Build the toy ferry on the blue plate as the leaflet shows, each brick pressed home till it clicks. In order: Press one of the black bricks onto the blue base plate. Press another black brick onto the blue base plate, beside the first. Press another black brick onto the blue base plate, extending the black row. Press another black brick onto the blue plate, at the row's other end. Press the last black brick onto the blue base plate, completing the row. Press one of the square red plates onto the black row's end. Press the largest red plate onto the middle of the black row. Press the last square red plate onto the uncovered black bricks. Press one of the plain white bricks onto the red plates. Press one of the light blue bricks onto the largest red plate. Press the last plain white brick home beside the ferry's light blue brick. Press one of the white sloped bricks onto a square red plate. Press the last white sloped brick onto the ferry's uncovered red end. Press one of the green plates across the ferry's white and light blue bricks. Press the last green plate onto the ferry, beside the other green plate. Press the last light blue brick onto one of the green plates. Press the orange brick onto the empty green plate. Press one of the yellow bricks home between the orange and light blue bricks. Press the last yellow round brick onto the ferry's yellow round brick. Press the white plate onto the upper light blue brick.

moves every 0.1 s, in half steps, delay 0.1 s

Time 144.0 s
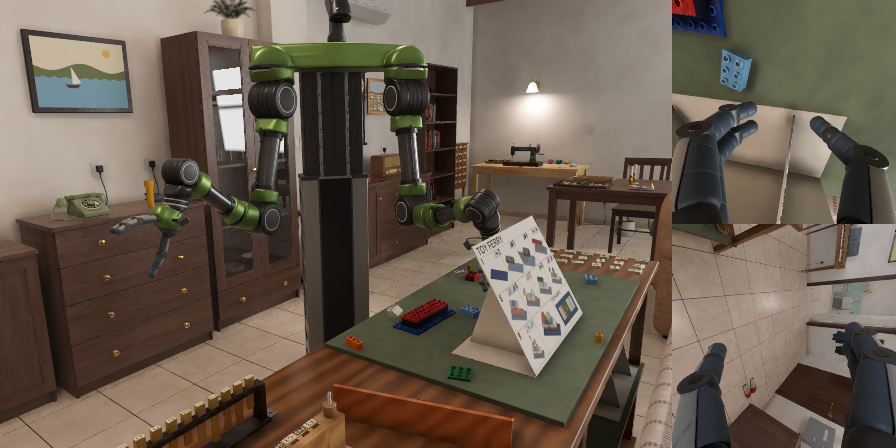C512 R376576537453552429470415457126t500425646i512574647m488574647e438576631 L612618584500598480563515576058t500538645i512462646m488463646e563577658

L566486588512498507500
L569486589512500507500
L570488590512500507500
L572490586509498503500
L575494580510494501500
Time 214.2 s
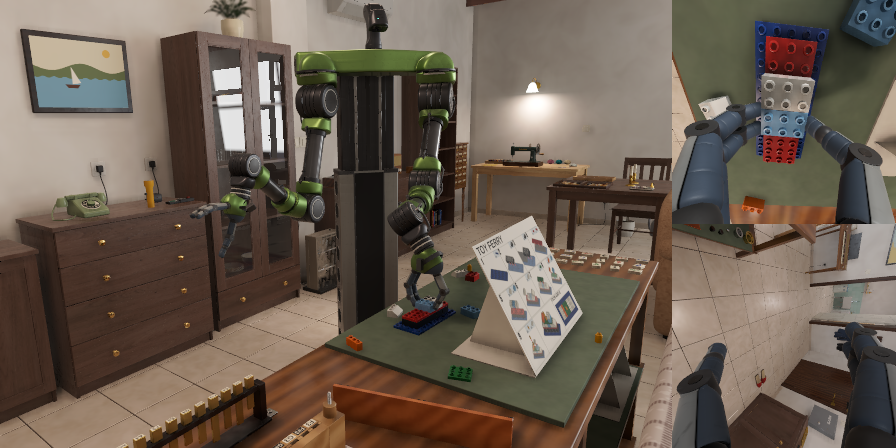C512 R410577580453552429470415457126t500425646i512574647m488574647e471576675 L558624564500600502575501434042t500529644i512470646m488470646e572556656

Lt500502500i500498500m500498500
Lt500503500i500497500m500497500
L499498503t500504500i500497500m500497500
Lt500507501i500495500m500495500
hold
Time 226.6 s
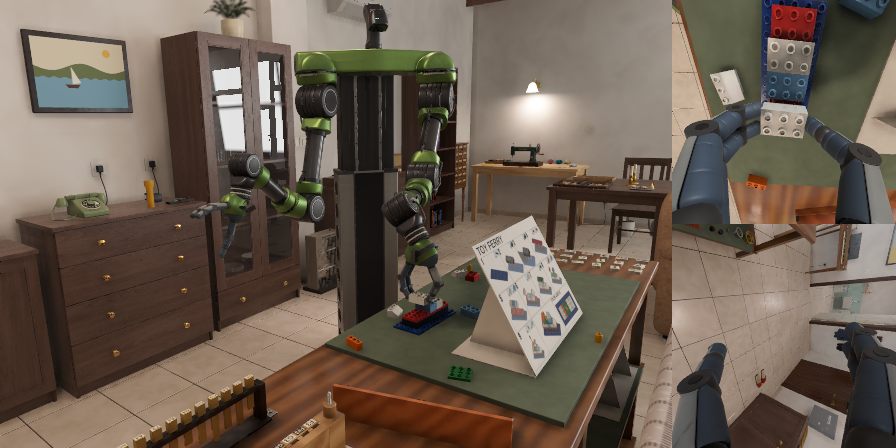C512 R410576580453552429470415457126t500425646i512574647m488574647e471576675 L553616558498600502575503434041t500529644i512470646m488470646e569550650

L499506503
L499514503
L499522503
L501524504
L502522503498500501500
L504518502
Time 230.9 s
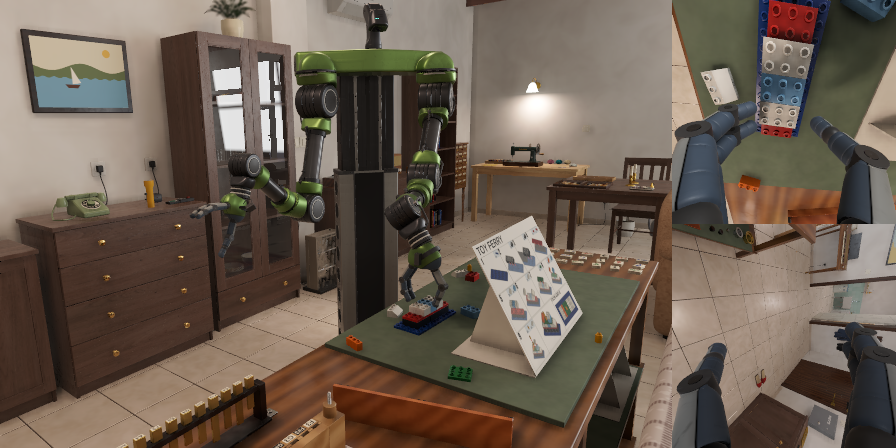C512 R410576580453552429470415457126t500425646i512574647m488574647e471576675 L557616557496600499581503442058t500538645i512463646m488463646e572550649

L557474484491460508500
L543482488493470507500
L523490494
hold
hold
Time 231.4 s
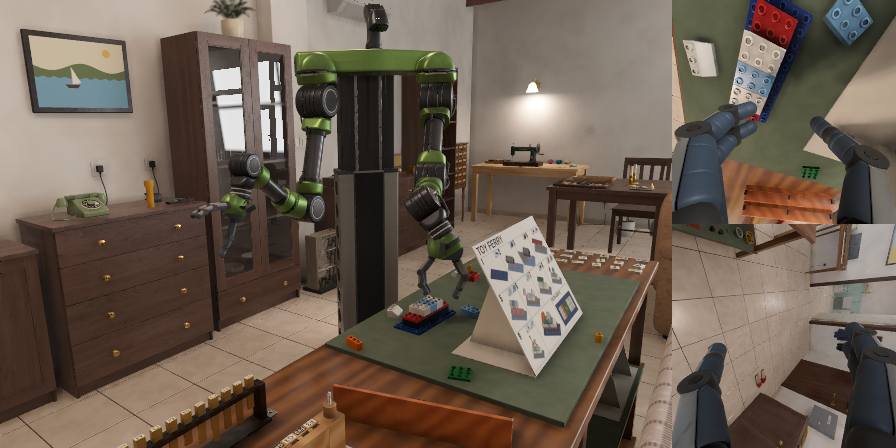C512 R410576580453552429470415457126t500425646i512574647m488574647e471576675 L566612553491599492592505462058t500538645i512463646m488463646e575550648

hold
hold
R502490503e499492498 L502490503e499488496
R502476503e499478498 L502476503e499476496
R502458503e499462498 L502460503e499458496
R501444502e497450495 L502444503e501448497
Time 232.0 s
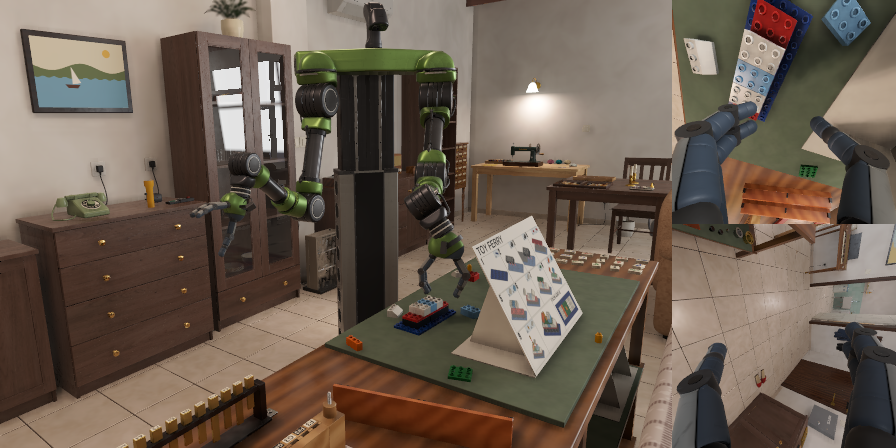C512 R410574580453552429470415457126t500425646i512574647m488574647e471573675 L567610553491599492592505462058t500538645i512463646m488463646e575547648

R501434502e496444493 L502434503e501444497
R501434502e496444493 L501434502e499442496
R502440503e498446497 L501442502e499442496
R502446503e499448498 L501448502e499444496
R502448503e500448500 L502450503e498446497
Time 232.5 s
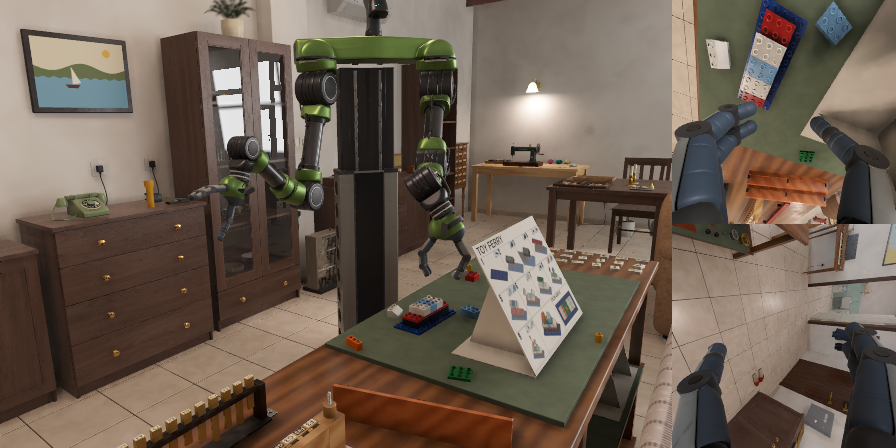C512 R410562580453552429470415457126t500425646i512574647m488574647e471561674 L567597553491599492592505462058t500538645i512463646m488463646e576535648

R501446502e499448498 L502448503e499446498
R501444502e499448498 L502446503e499444498
R501444502e499446498 L502444503e499444496
R502450503e500446500 L502448503e499442496
R502460503e503448505 L502458503e499442496
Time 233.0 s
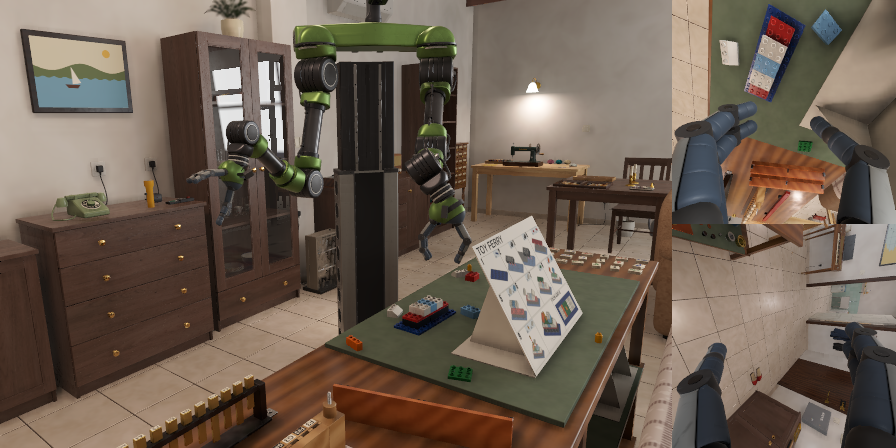C512 R410550580453552429470415457126t500425646i512574647m488574647e471550674 L567586553491599492592505462058t500538645i512463646m488463646e576524648

R502476503
hold
hold
L501496502
hold
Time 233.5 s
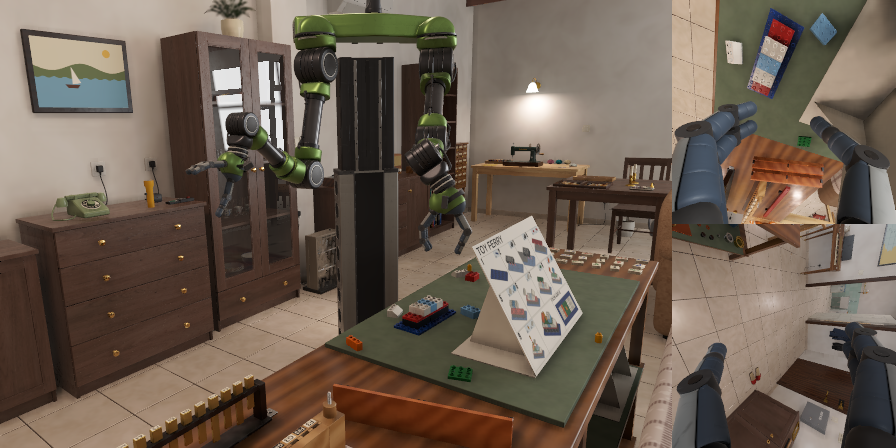C512 R410547580453552429470415457126t500425646i512574647m488574647e471546675 L567582553491599492592505462058t500538645i512463646m488463646e576520648

hold
hold
B501496498
B502488493
B503478487
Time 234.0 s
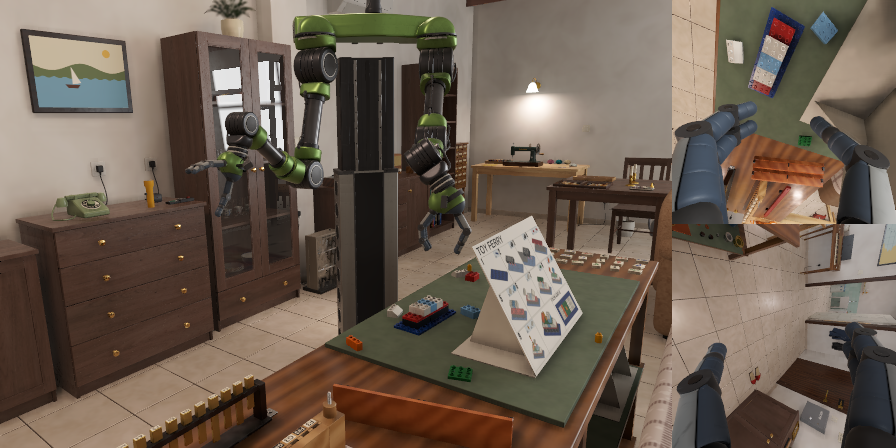C512 R408546581452552429470415457126t500425646i512574647m488574647e469546675 L564582552491599492592506461058t500538645i512463646m488463646e573520647

R493502500 B503469481
B504460476
B505453472
B506447468
B506442465
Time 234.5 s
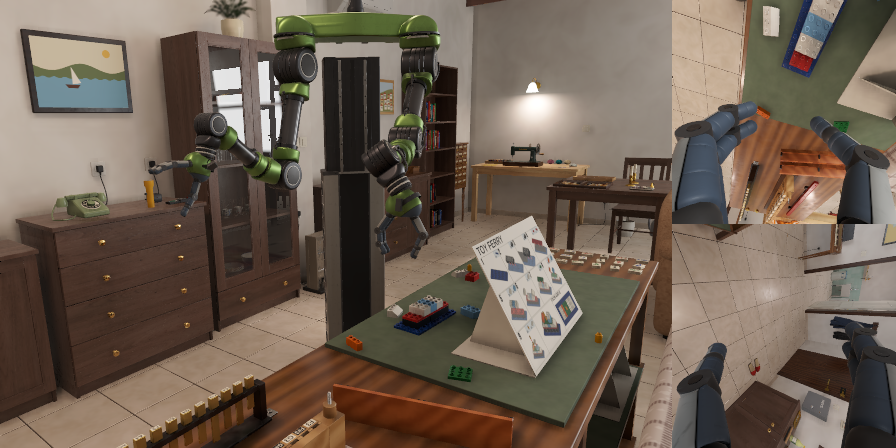C512 R375546586447552434466415460126t500425646i512574647m488574647e445546675 L528582544490599493588505453058t500538645i512463646m488463646e546520638

B506439463
B506439463
B505439463
B505441464
B505445466
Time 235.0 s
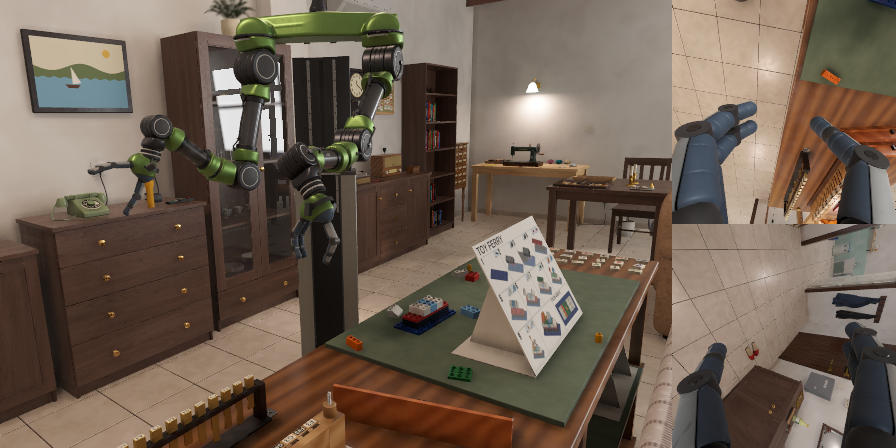C512 R327547600438553441461415465126t500425646i512574647m488574647e409546679 L474582538490599495581505442058t500538645i512463646m488463646e504520629

B505451470
B505458474
B504466479
B503475485
B502485491
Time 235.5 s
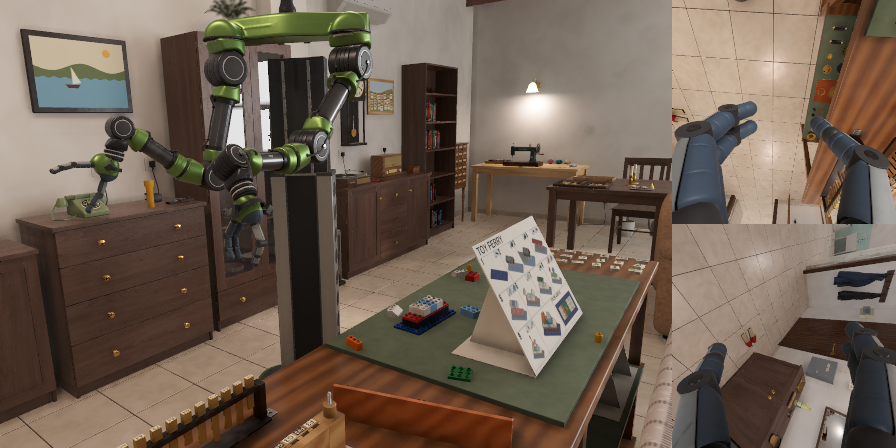C512 R298547613434553447458415468126t500425646i512574647m488574647e386546684 L438582538490599496576505435058t500538645i512463646m488463646e477520627

hold
hold
hold
hold
hold
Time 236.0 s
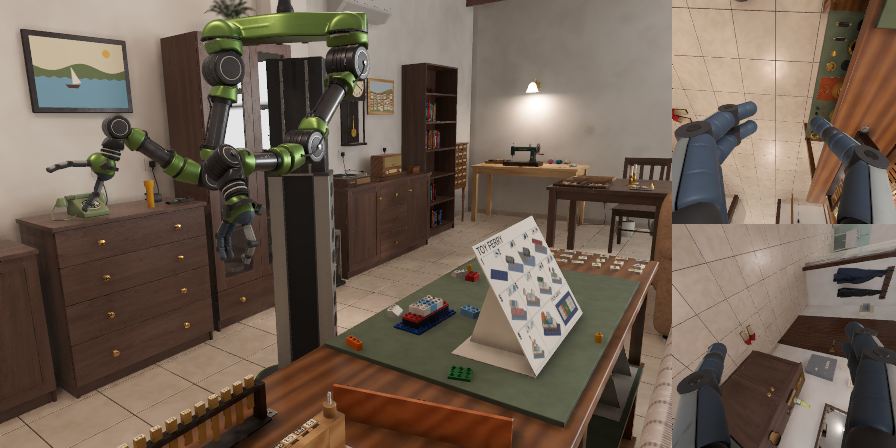C512 R297546614433552447458415469126t500425646i512574647m488574647e384546685 L437582539489599496576506435058t500538645i512463646m488463646e475520626

hold
hold
hold
hold
hold
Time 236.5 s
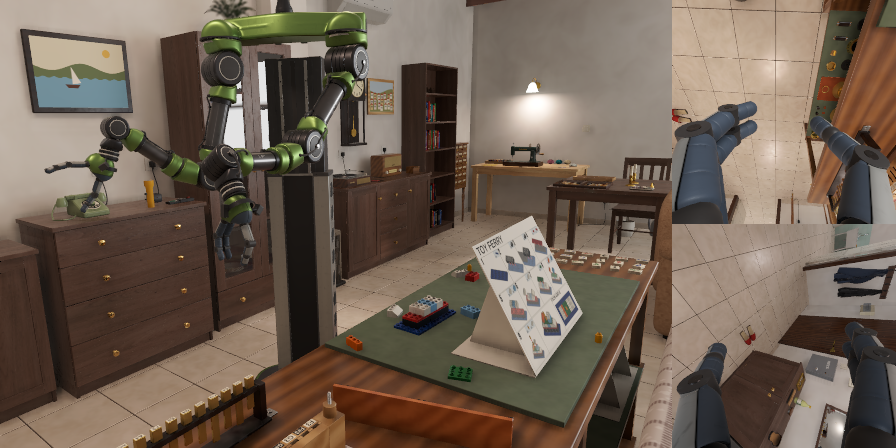C512 R296547614433552447458415469126t500425646i512574647m488574647e384546685 L436582539489599496576505435058t500538645i512463646m488463646e475520626

hold
hold
L518506505503492501500
L537516509507482503500
L569530516511468505500
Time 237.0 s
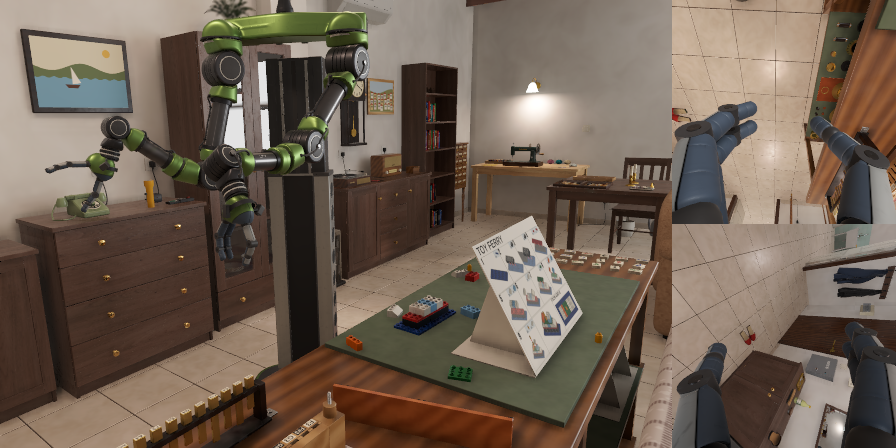C512 R296547614433552447458415469126t500425646i512574647m488574647e384546685 L438583539489599497578506438058t500538645i512463646m488463646e475520626

L593540520513458506500
L615550529515448504500
L628554532518440505500
L634558538517434503500
L635556540516432502500
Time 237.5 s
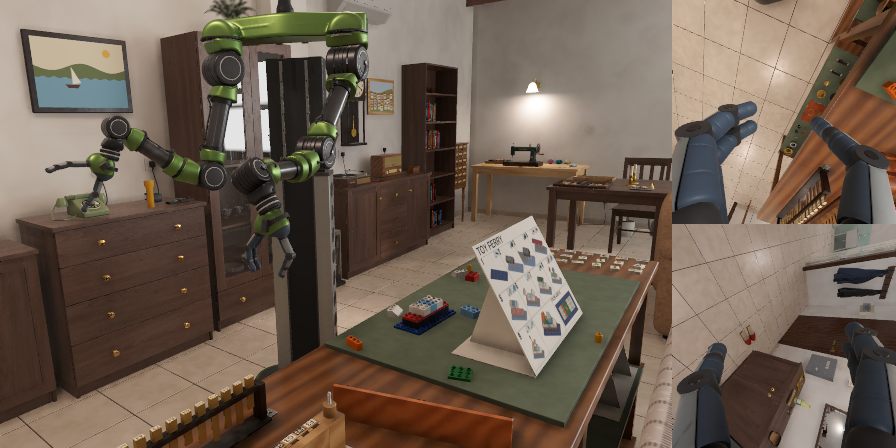C512 R296546614433552447458415469126t500425646i512574647m488574647e384546685 L461594544485599503595515473058t500538645i512463646m488463646e486526627

L637554543514432500500
L637554546513432498500
L636552548511432495500
L635550551510432493500
L635548554509432492500
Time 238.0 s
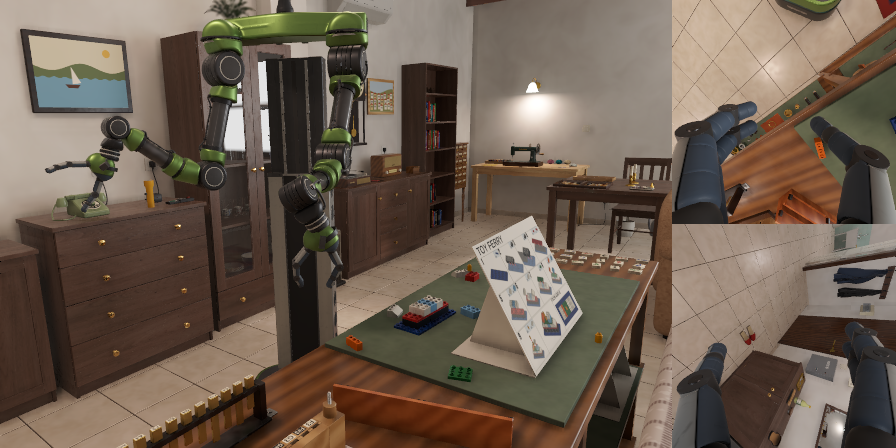C512 R296546614433552447458415469126t500425646i512574647m488574647e384546685 L490605554485599504596514524058t500538645i512463646m488463646e499532631

L634546557508432490500
L633546558505432489500
L632546561504432488500
L631546562503432486500
L626546565504432485500
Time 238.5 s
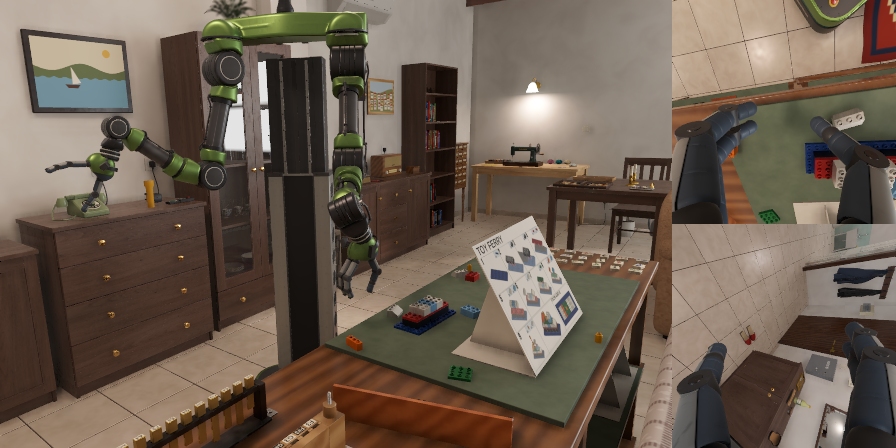C512 R296546614433552447458415469126t500425646i512574647m488574647e384546685 L518616566491600501573506569058t500538645i512463646m488463646e511536637

L613542561502438484500
L596540554501448487500
L567534539501464490500
L540528524500478493500
L518516512
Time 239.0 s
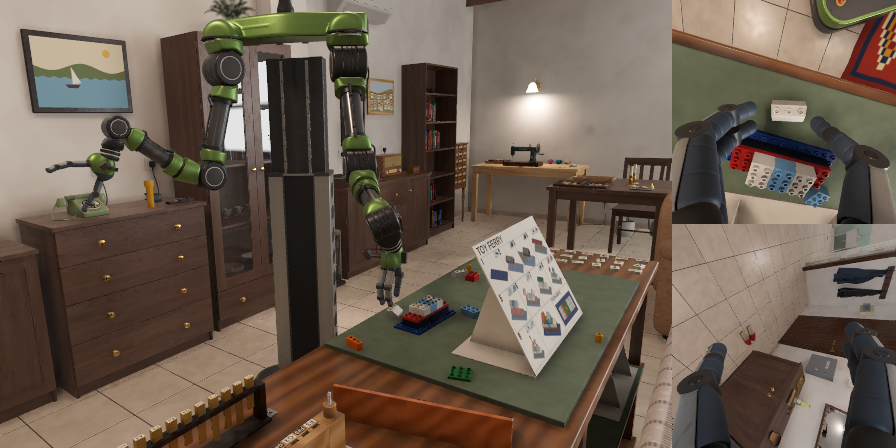C512 R296546614433552447458415469126t500425646i512574647m488574647e384546685 L537624576499600500544500590058t500538645i512463646m488463646e517537640

L506508506
hold
L501500502500500500500
hold
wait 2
L498508501500498500500
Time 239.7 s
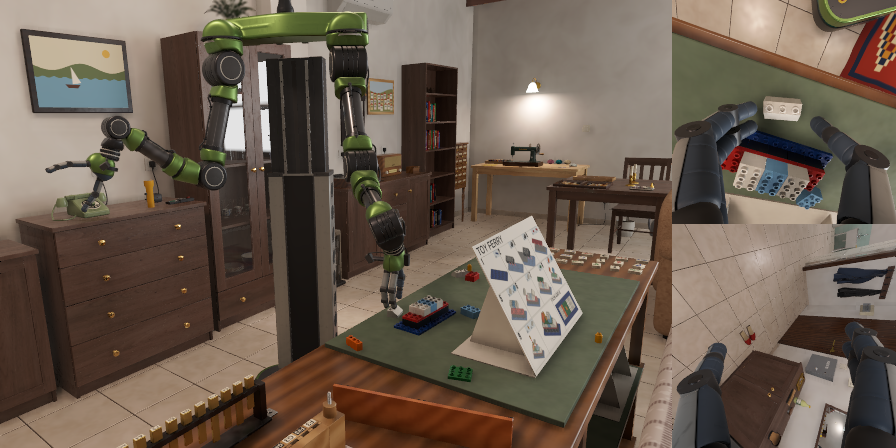C512 R296546614433552447458415469126t500425646i512574647m488574647e384546685 L538625576500600500543500590058t500538645i512463646m488463646e518537639

L497518499
L497528499
L500532500
L501530502
L501524502
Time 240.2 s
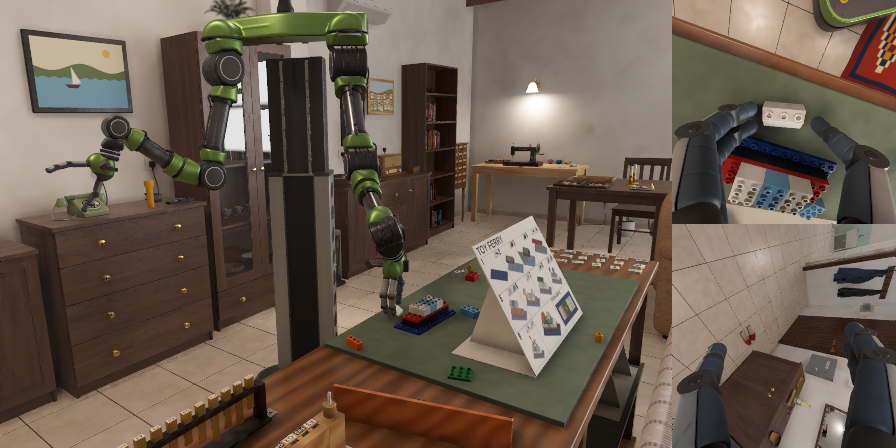C512 R296546614433552447458415469126t500425646i512574647m488574647e384546685 L538631576500600500542500591058t500538645i512463646m488463646e518535635

L499514503
hold
hold
Lt500496500i500504500m500504500
Lt500495500m500505500
Li500505500
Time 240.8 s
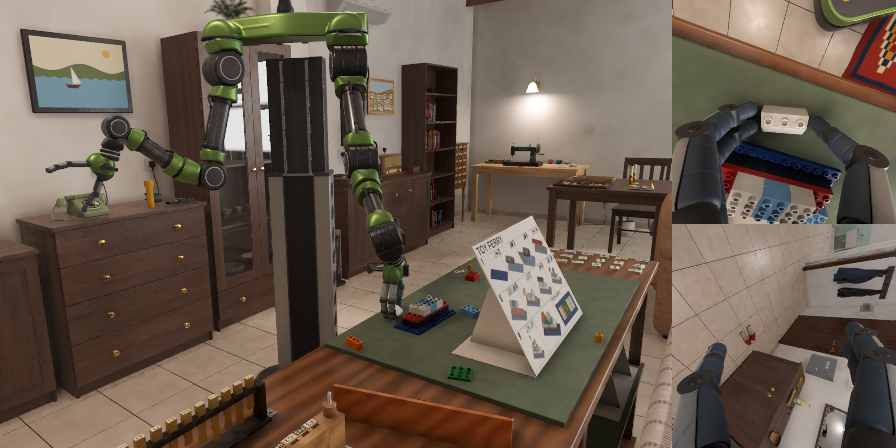C512 R296546614433552447458415469126t500425646i512574647m488574647e384546685 L538633576500600500542500591054t500536645i512465646m488465646e519534634

Lt500495500i500504500m500504500
Lt500496500i500504500m500505500
Lt500496500i500504500
Lt500496500i500504500m500504500
Lt500500501i500499500m500499500
Lt500490498i500507499m500507499
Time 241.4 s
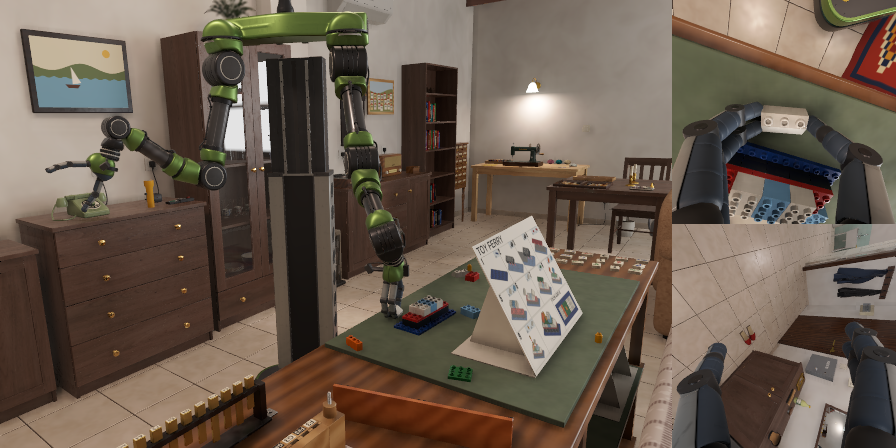C512 R296546614433552447458415469126t500425646i512574647m488574647e384546685 L538633576500600500542500591046t500532646i512469646m488469646e519534634

Lt500480494i500514497m500515497
Lt500473489i500521494m500522494
Lt500475490
Lt500475491i500522494m500523494
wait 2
L501484502
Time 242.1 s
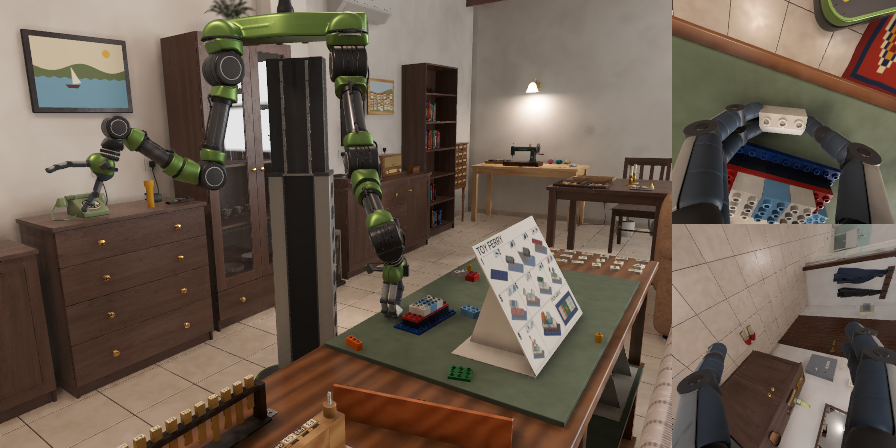C512 R296546614433552447458415469126t500425646i512574647m488574647e384546685 L538633576500600500542500591041t500528644i512470646m488470646e519534634

L502466499498502501500
L506440487499514506500
L510424472498530508500
L517424460497552514500
L518436454494570516500
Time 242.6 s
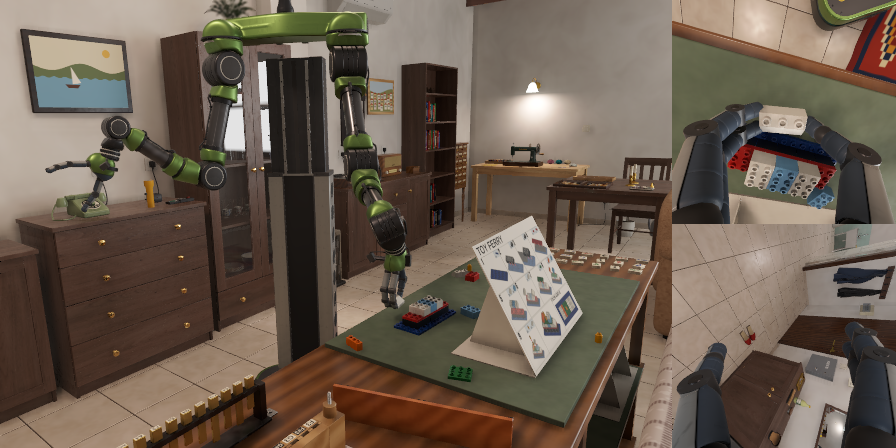C512 R296546614433552447458415469126t500425646i512574647m488574647e384546685 L539623573497600500551502586041t500528644i512470646m488470646e518536637

L519454456491580516500
L518468462490584514500
L517480467491586511500
L516486470491586508500
L515492473489586505500
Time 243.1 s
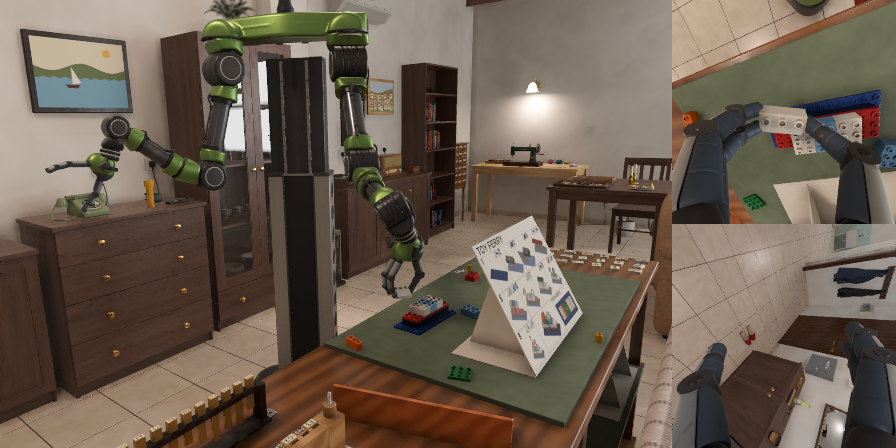C512 R296546614433552447458415469126t500425646i512574647m488574647e384546685 L542615563485599500592514536041t500528644i512470646m488470646e519537639

L515494473489586502500
L514498474489586498500
L514498474488586493500
L513502477489586491500
L515502476489584488500
